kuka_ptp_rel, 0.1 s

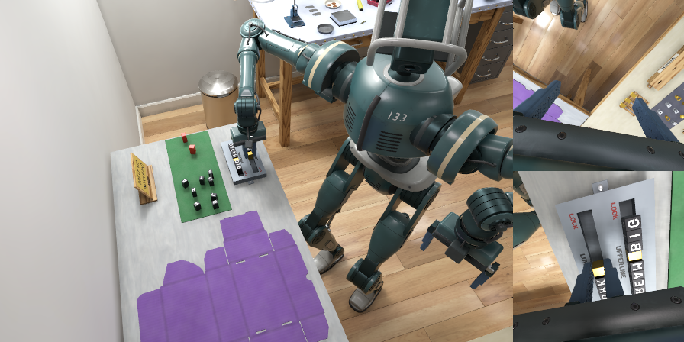R joints 49 90 -67 135 -103 77 -18, 284 -337 31, 0 0 -100, 91 -42 0, 17. L joints 15 109 4 128 117 -94 37, 292 356 240, 0 0 -100, 0 100 0, 110. Torso joints 393. Base. Camera 835 390 1031, -40 -50 -77, -75 66 -4

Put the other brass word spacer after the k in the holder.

R: GRIP(26.9)
